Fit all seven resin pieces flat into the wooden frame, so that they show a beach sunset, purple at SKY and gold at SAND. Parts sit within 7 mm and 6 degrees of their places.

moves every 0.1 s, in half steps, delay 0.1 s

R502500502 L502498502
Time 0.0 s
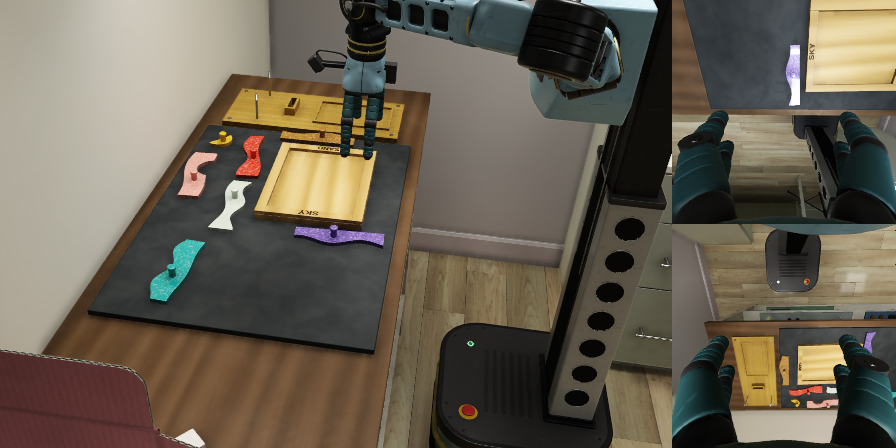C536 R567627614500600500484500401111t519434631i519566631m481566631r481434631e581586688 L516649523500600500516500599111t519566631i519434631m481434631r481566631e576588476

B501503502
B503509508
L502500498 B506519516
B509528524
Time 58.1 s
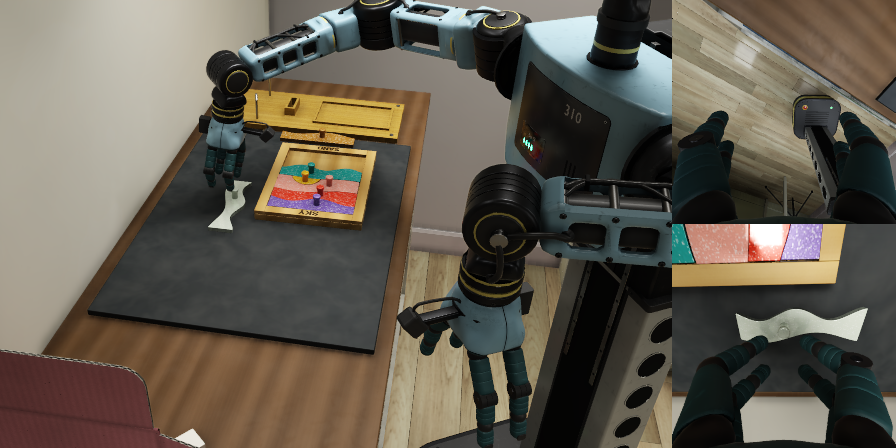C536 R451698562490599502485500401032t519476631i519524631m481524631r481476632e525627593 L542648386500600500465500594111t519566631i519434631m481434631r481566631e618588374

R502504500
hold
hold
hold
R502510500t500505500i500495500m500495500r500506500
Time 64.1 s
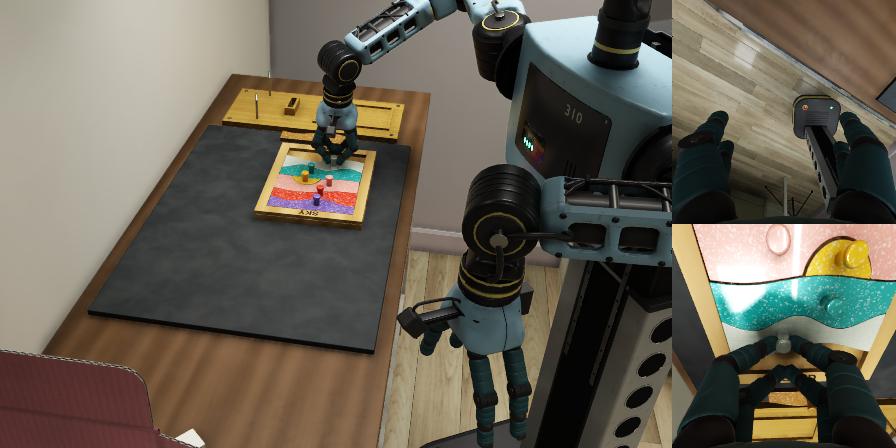C536 R506701594499599513401497513007t519488630i519511631m481507631r481496630e570614614 L542648386500600500465500594111t519566631i519434631m481434631r481566631e618588374

Rt500499500i500499500m500501500r500501500
R502498500t500498500i500502500m500502500r500498500
Rt500496500i500504500m500504500r500496500
R502492500t500490500i500510500m500512500r500484500
R502486500t500487500i500513499m500514500r500483500
R502470500500498500500t500493500i500509500r500485500
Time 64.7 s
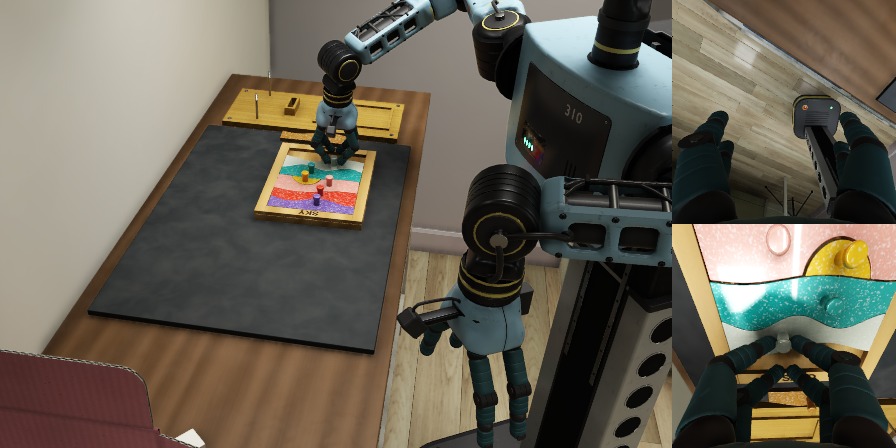C536 R506701594499599513401497513021t519480631i519518631m481515631r481487631e571614614 L542649386500600500465500594111t519566631i519434631m481434631r481566631e618588374

R502458504498494500500m500507500
R502456516496482500500
R499464532492466500500e534498501
R497476558488440498500e534502501
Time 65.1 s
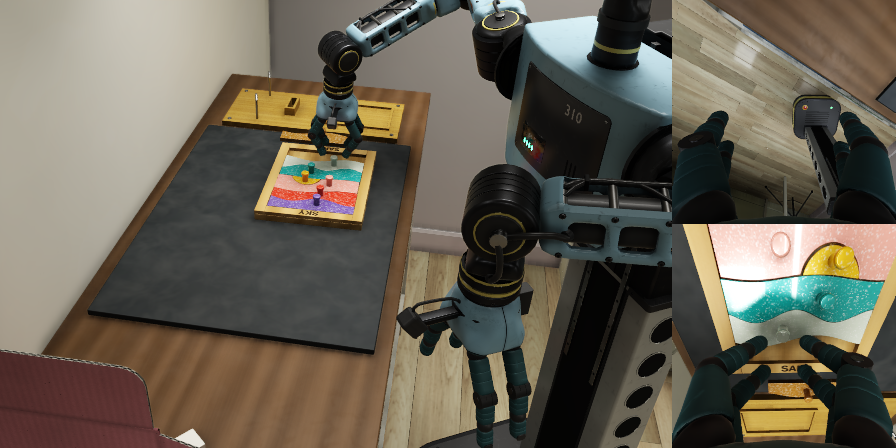C536 R506695595498599511400497508032t519476630i519524631m481524631r481476631e574613614 L542649386500600500465500594111t519566631i519434631m481434631r481566631e618588374

R492486580484418496500e528506501
R490492598480402492500
R488496606480392490500
R486496602480396488500
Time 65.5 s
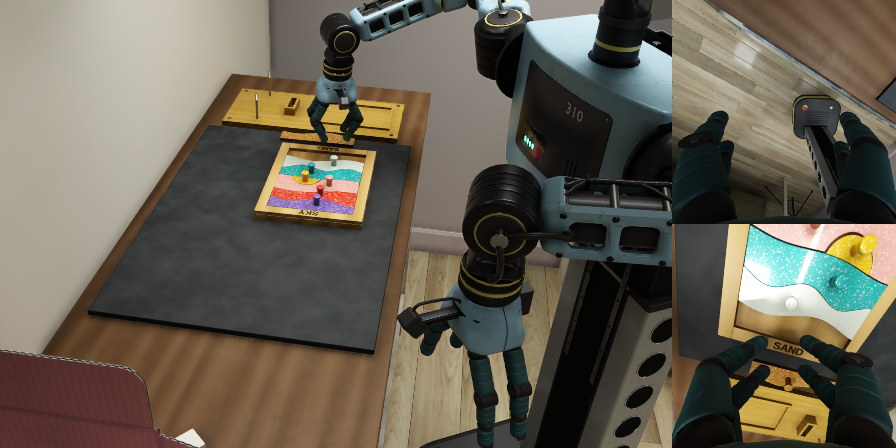C536 R504693607499600501406499467032t519476630i519524631m481524631r481476631e577614614 L542649386500600500465500594111t519566631i519434631m481434631r481566631e618588374

R488498592484406488500
R491506570490430490500
R495516548494452494500
R497526524498472496500
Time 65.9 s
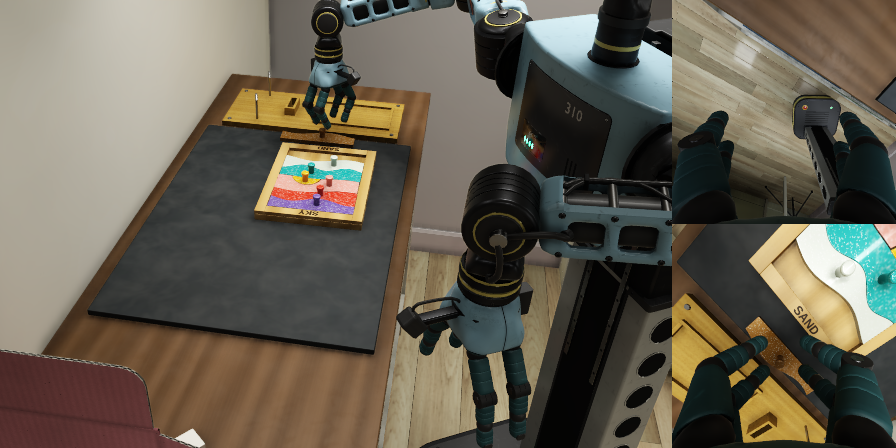C536 R502693621506600493432499427032t519476630i519524631m481524631r481476631e571616614 L542648386500600500465500594111t519566631i519434631m481434631r481566631e618588374

R500530510
R502526504
R502520500
hold
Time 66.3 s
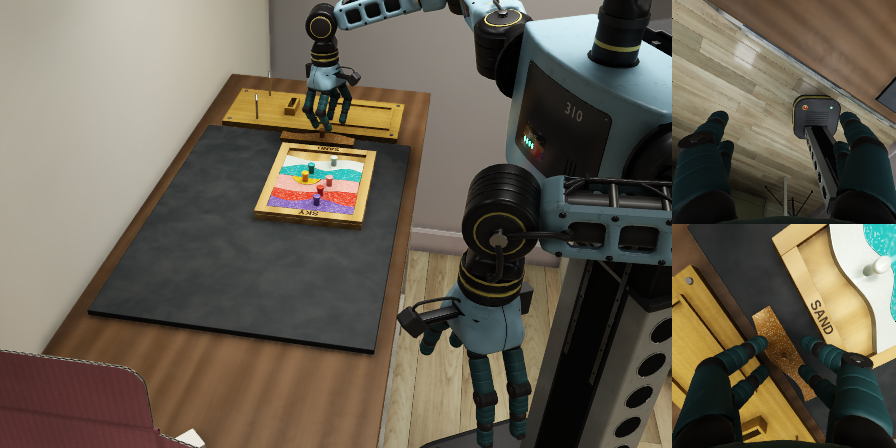C536 R502698623508599493438500421032t519476630i519524631m481524631r481476631e568616614 L542648386500600500465500594111t519566631i519434631m481434631r481566631e618588374

hold
hold
hold
R502510500t500504500i500495500m500495500r500504500
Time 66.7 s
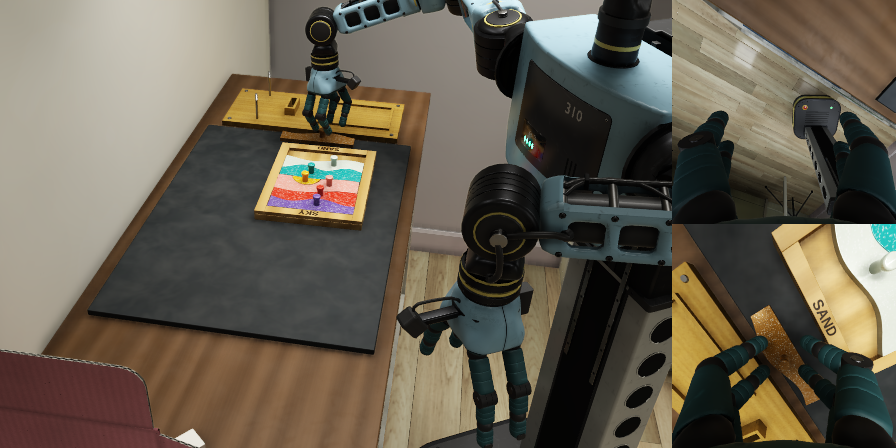C536 R502699623508599493438500421032t519476630i519524631m481524631r481476631e568616614 L542648386500600500465500594111t519566631i519434631m481434631r481566631e618588374

R502522500
R502530500i500495500r500504500
R502530500t500504500i500495500m500495500r500504500
R502522500i500495500m500495500r500504500
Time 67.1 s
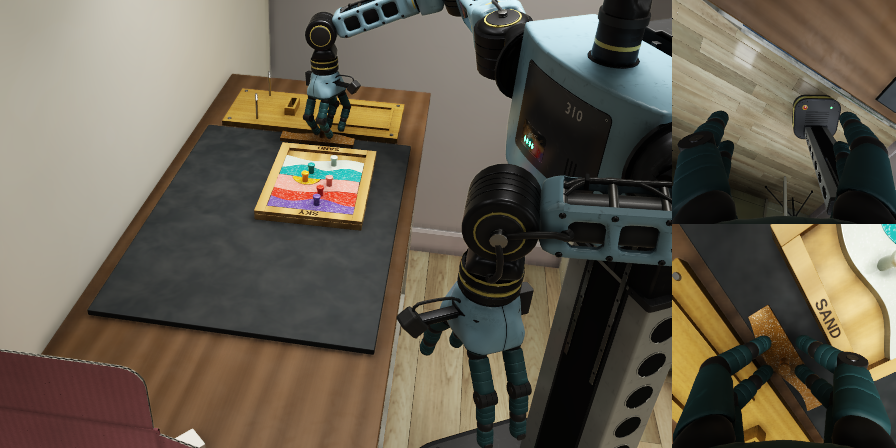C536 R502703623508599493438500421022t519480630i519519631m481519631r481480631e566617614 L542648386500600500465500594111t519566631i519434631m481434631r481566631e618588374

R502514500t500504500i500495500r500504500e498508500
Rt500503500i500495500m500495500r500504500
Rt500504500i500495500m500495500r500504500
Ri500495500r500504500
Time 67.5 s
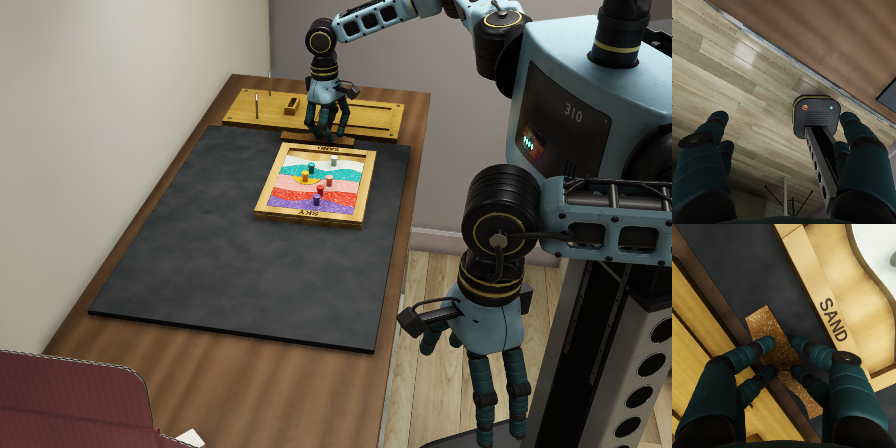C536 R502705623508599493438500421012t519485630i519513631m481514631r481485631e566618614 L542648386500600500465500594111t519566631i519434631m481434631r481566631e618588374

Rt500504500i500495500m500495500r500504500
Rt500503501i500495500m500500499r500504500
Rt500504501i500495500m500501500r500499500
Rt500504501i500495500
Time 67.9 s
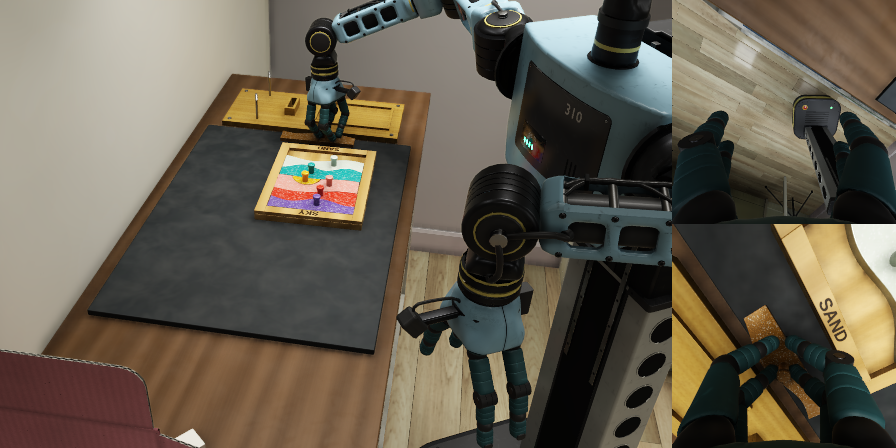C536 R502705623508599493438500421002t519489631i519508631m481513631r481487631e566618614 L542648386500600500465500594111t519566631i519434631m481434631r481566631e618588374

Rt500505500
R502494498t500506500m500499500
R502486498t500504498i500495498m500493498r500507498
R502468498t500504498i500493497
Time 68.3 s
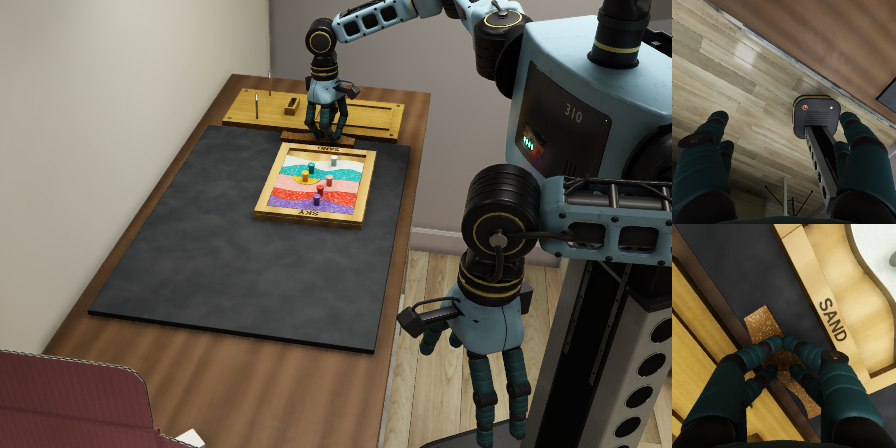C536 R502704623508599493438500421000t519493632i519506632m481513631r481486631e566618614 L542648386500600500465500594111t519566631i519434631m481434631r481566631e618588374

R502448498500504500500m500493498r500507498
R502432494500514500500
R500424488500526500500
R496432480500550500500
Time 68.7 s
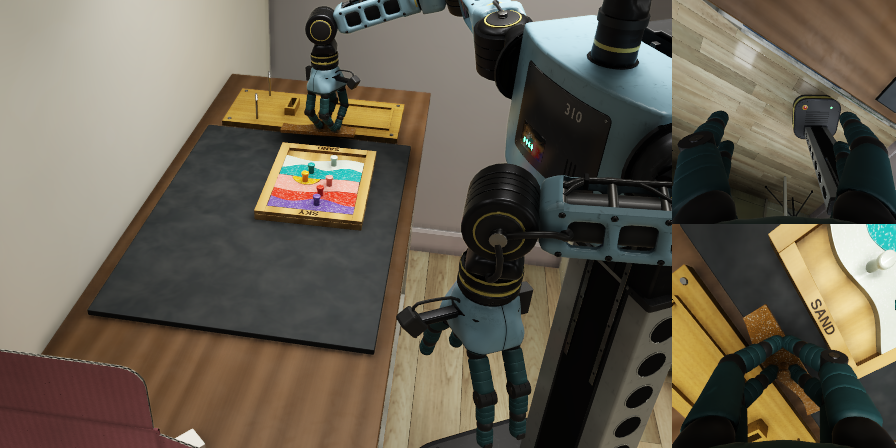C536 R502695622508599493434500425000t519493631i519505631m481512631r481487631e569616614 L542648386500600500465500594111t519566631i519434631m481434631r481566631e618588374

R493448470500574500500
R491470464500598500500i500494497
R487484460500612500500e512498500
R485494460500620500500t500503498i500495497e508500500
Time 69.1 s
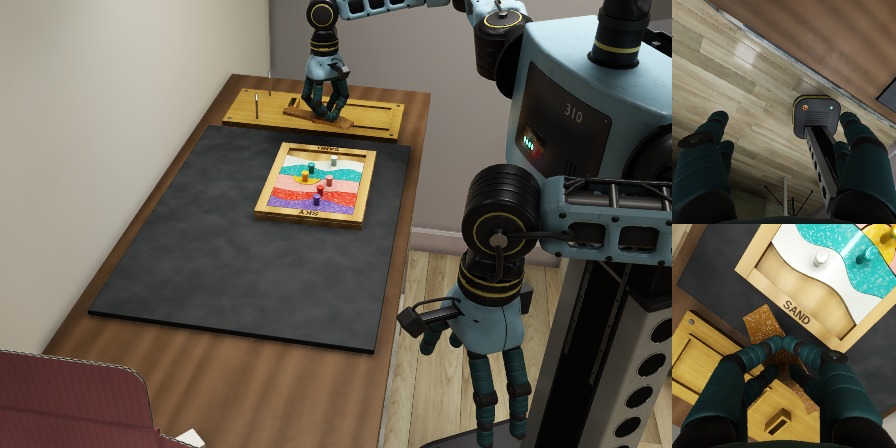C536 R500689617504599491408500462000t519493631i519505631m481512631r481487631e571615614 L542648386500600500465500594111t519566631i519434631m481434631r481566631e618588374

R485496460498624500500i500495498e508500500
R485498464498624500500e508500500
R485498466498626500500t500503499
R485498470498626500500t500502499
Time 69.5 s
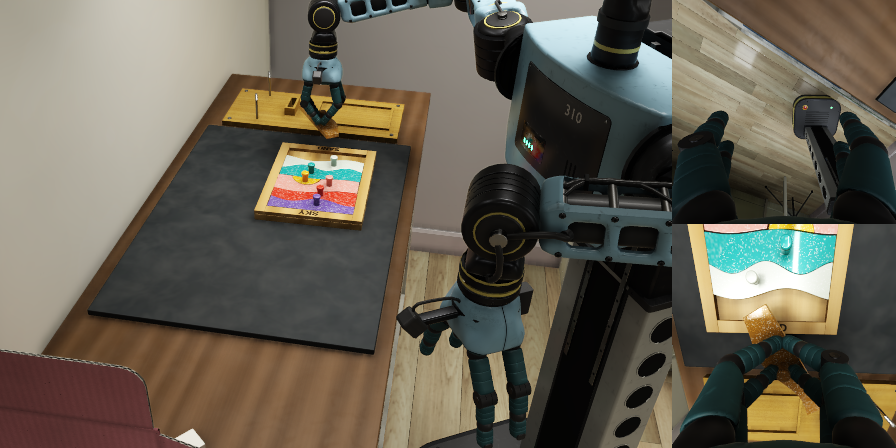C536 R497689611497599490406501535000t519492631i519505631m481512631r481487631e573615614 L542648386500600500465500594111t519566631i519434631m481434631r481566631e618588374

R487498472498626500500
R489498474498624500500i500496498
R493498476498624500500e504496500
R494498478500626502500e504498500
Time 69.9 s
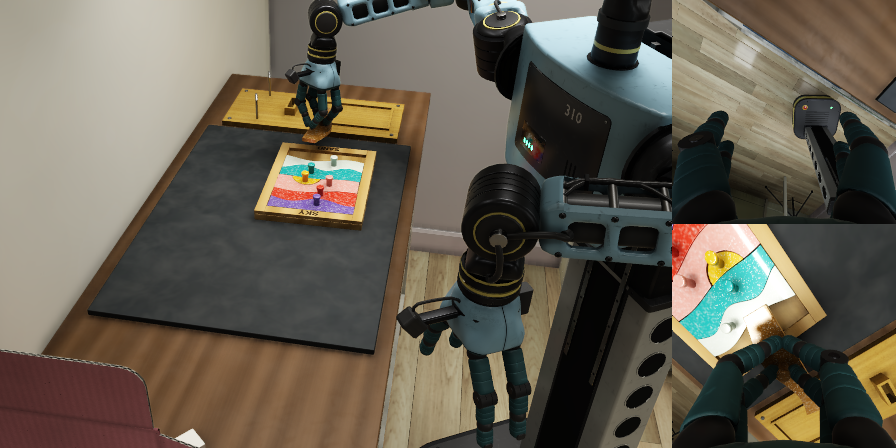C536 R495689607492599493442501581000t519492631i519505631m481512631r481487631e573614614 L542648386500600500465500594111t519566631i519434631m481434631r481566631e618588374

R496498480500626502500e502498500
R498498480500626502500e502498500
R502498480498624502500
R504500480498618502500
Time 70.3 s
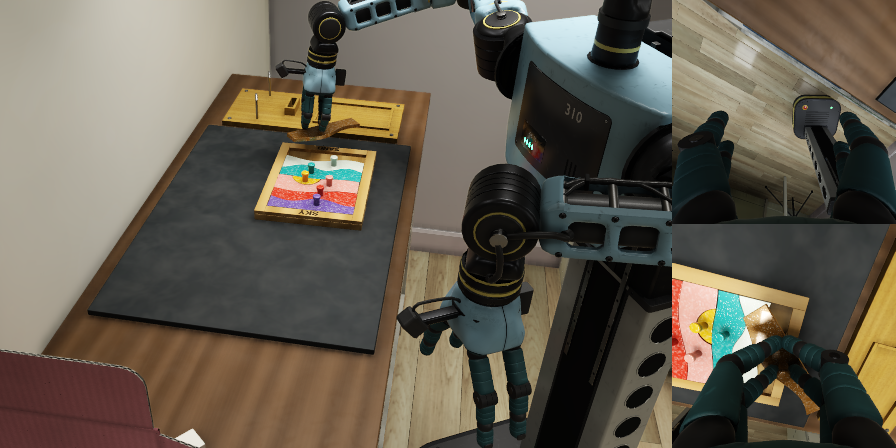C536 R494689604489599500506501600000t519492631i519505631m481512631r481487631e573613614 L542649386500600500465500594111t519566631i519434631m481434631r481566631e618588374

R506502482498608500500
R506510486498586500500
R506520490500564500500t500502499
R506530494500538500500
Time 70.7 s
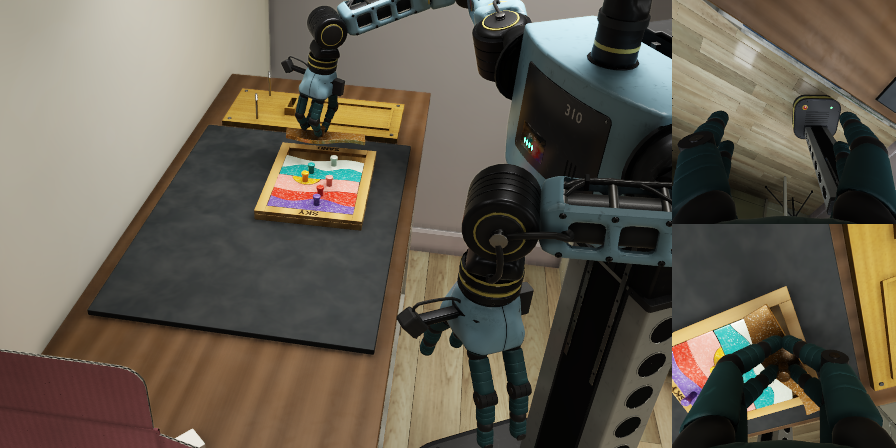C536 R494690602490599505554502584000t519492631i519505631m481512631r481487631e572613614 L542648386500600500465500594111t519566631i519434631m481434631r481566631e618588374

R504536496500520500500i500497498
R504530498
R502520500
R502510500
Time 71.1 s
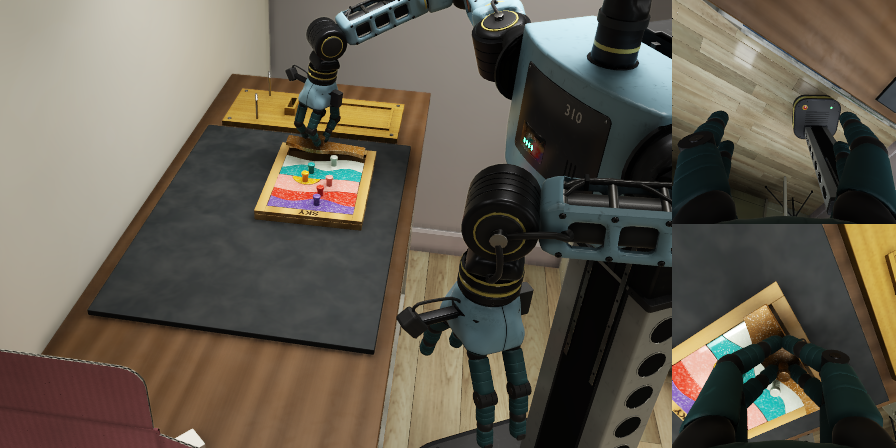C536 R495695602491599505561502579000t519492631i519505630m481512631r481487631e570613614 L542648386500600500465500594111t519566631i519434631m481434631r481566631e618588374

hold
hold
hold
hold
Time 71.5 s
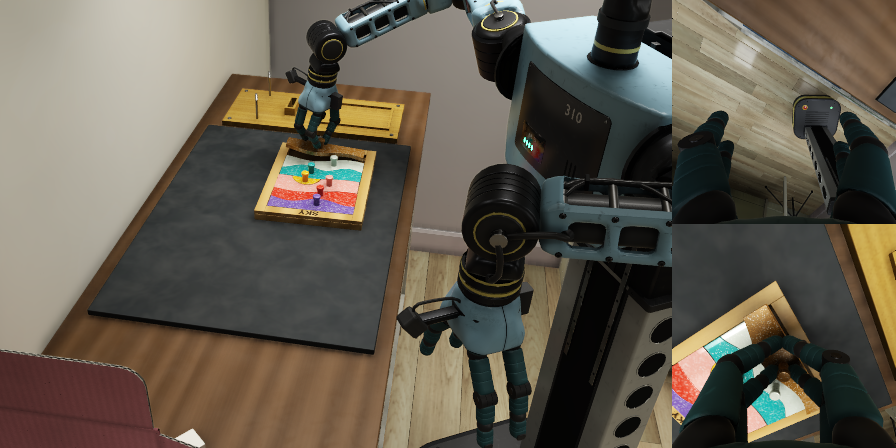C536 R495696602490599505561502579000t519492631i519505630m481512631r481487631e570613614 L542648386500600500465500594111t519566631i519434631m481434631r481566631e618588374

R504504500498500502500
R504512500
R504516502
R504516500498500502500
R506512500
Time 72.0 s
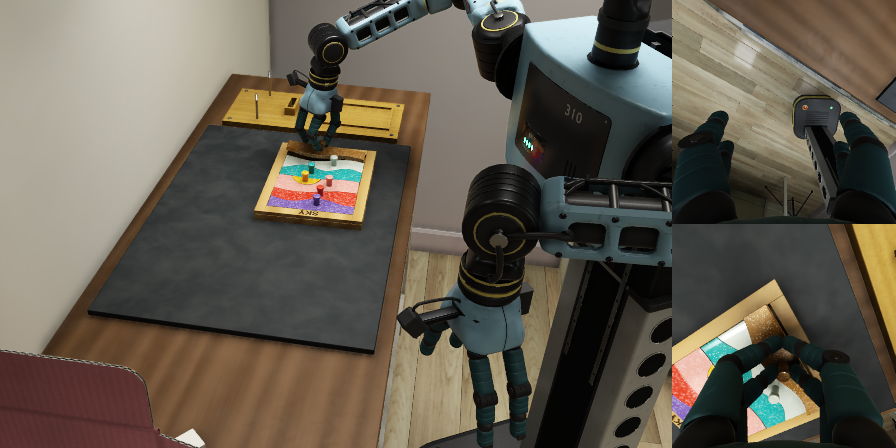C536 R495698602490599504561503579000t519492631i519505630m481512631r481487631e569613614 L542648386500600500465500594111t519566631i519434631m481434631r481566631e618588374

R508510498
R506510498500500496500
R502510498500500494500
R500508500498500492500
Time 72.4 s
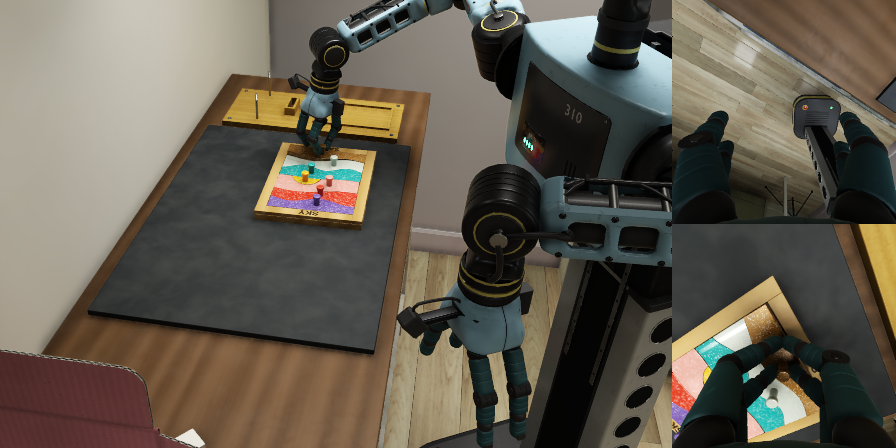C536 R495700602491599504561503579000t519492631i519505630m481511631r481487631e569614614 L542648386500600500465500594111t519566631i519434631m481434631r481566631e618588374

R498506500498500492500
R500504502
hold
hold
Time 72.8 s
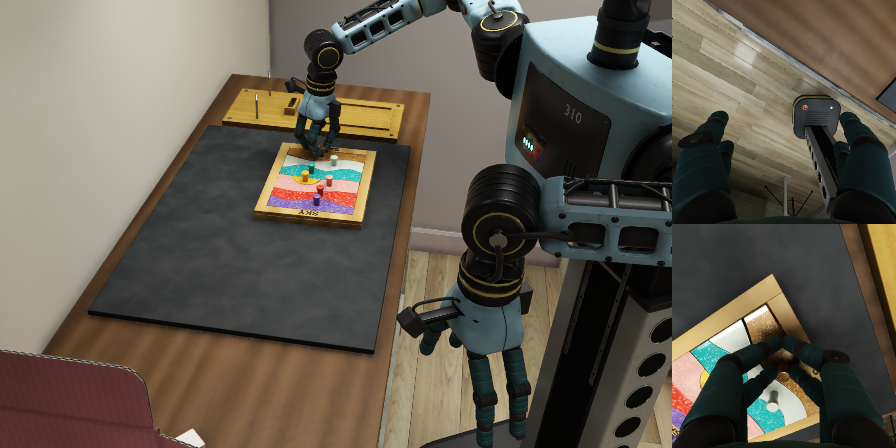C536 R495701602494600503561501579000t519492631i519505630m481511631r481487631e567614614 L542648386500600500465500594111t519566631i519434631m481434631r481566631e618588374

hold
R502498500t500501499m500495498
Rt500493501i500507501m500503500r500499500
R502496500t500478502i500524502m500517501r500484501
Rt500469501i500535501m500527500r500475500
R502494498t500474500i500530500m500525500r500476500
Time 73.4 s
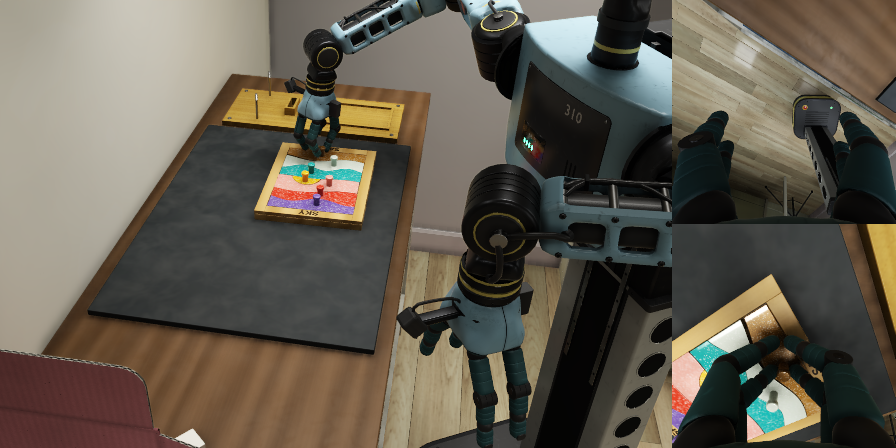C536 R495701602494600503562501579022t519479632i519517632m481519632r481480632e567614614 L542648386500600500465500594111t519566631i519434631m481434631r481566631e618588374

R502488498m500516499r500485499
R502472498t500495499
R506454496t500499499i500503499
R520430486e538496503
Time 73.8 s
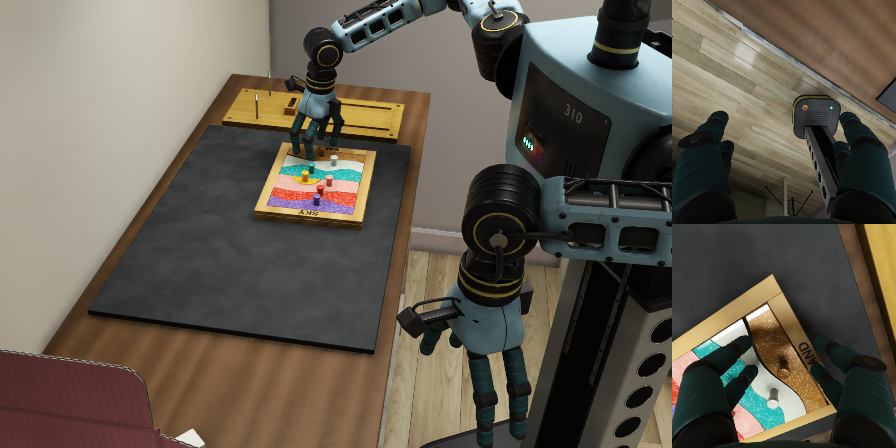C536 R495699602494600503562501579065t519459632i519540631m481539631r481461631e568614614 L542648386500600500465500594111t519566631i519434631m481434631r481566631e618588374

R543412473498500498500
R573400452498500496500t500501500i500499500
R599398432496500492500
R612408424496500492500
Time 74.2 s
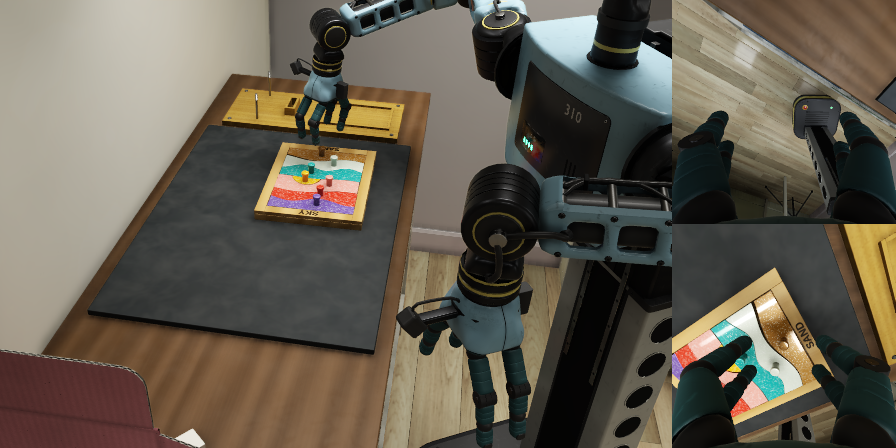C536 R502686597495600503562501579065t519459631i519541631m481540631r481460631e578611614 L542648386500600500465500594111t519566631i519434631m481434631r481566631e618588374

R610424426496500490500
R585448444496500492500
R557468461
R530484481
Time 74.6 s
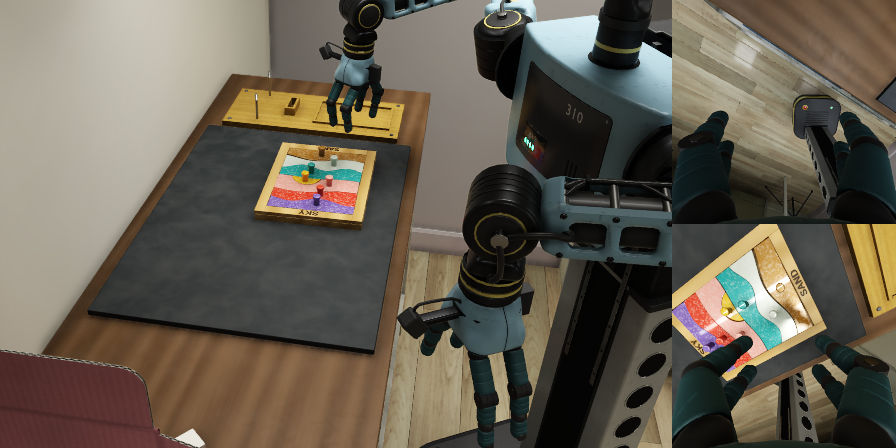C536 R517674587498600501562500579064t519460631i519540631m481540631r481460631e590608612 L542649386500600500465500594111t519566631i519434631m481434631r481566631e618588374

hold
hold
R504500500498500498500
hold
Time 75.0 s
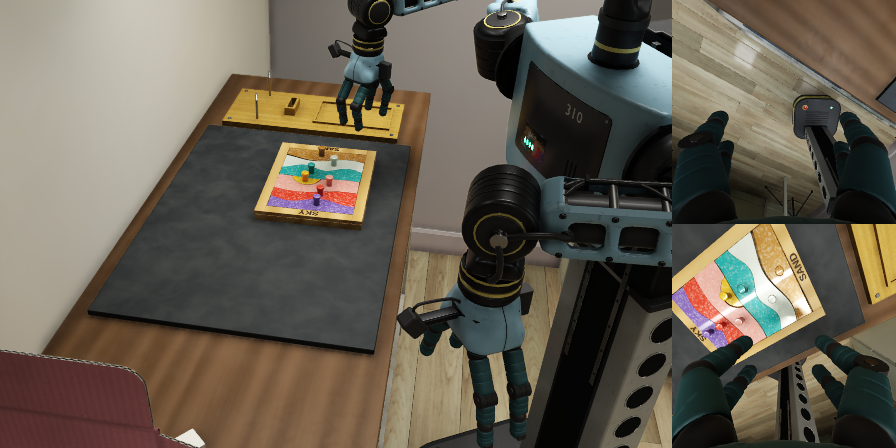C536 R519673585499600501562500579064t519460631i519540631m481540631r481460631e591608612 L542649386500600500465500594111t519566631i519434631m481434631r481566631e618588374

hold
hold
hold
hold
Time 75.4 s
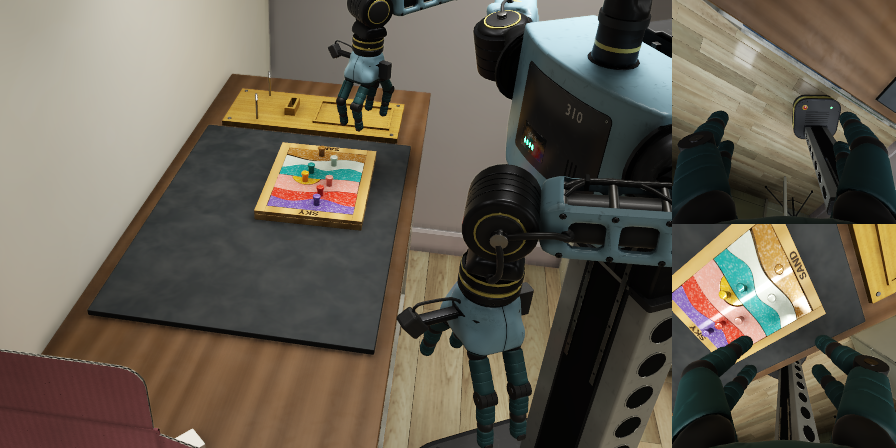C536 R520673585500600500561500579064t519460631i519540631m481540631r481460631e591608612 L542649386500600500465500594111t519566631i519434631m481434631r481566631e618588374

hold
hold
hold
hold
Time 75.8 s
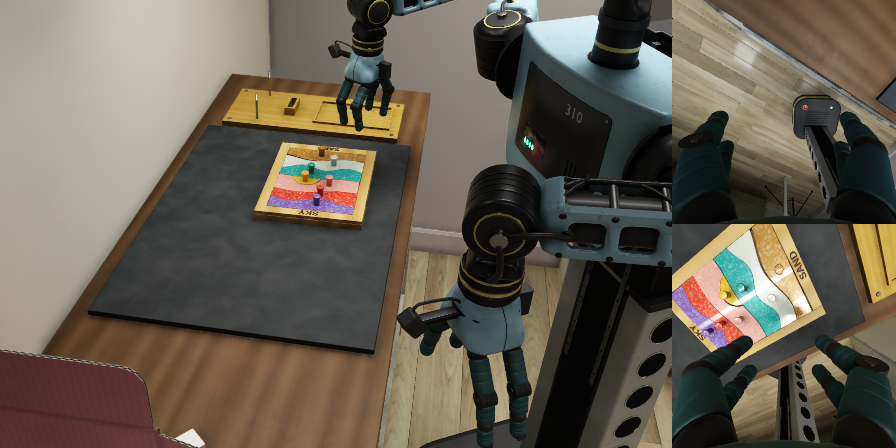C536 R520673585500600500562500579064t519460631i519540631m481540631r481460631e591608612 L542649386500600500465500594111t519566631i519434631m481434631r481566631e618588374

hold
hold
hold
hold
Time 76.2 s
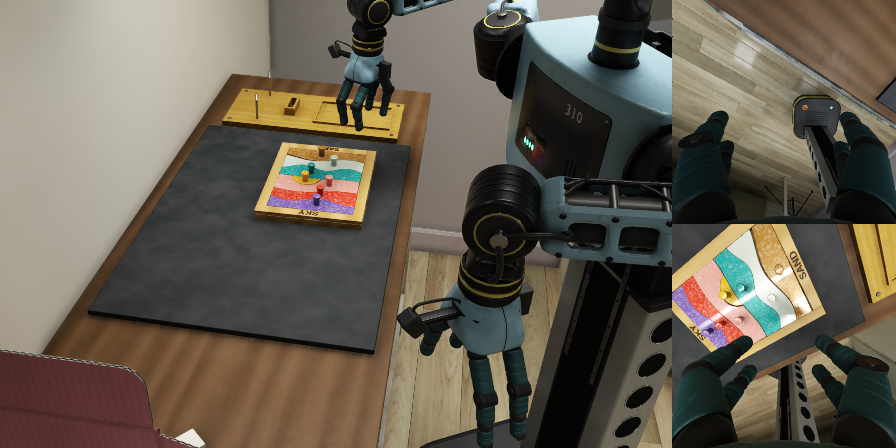C536 R520673585500600500562500579064t519460631i519540631m481540631r481460631e591608612 L542649386500600500465500594111t519566631i519434631m481434631r481566631e618588374

done
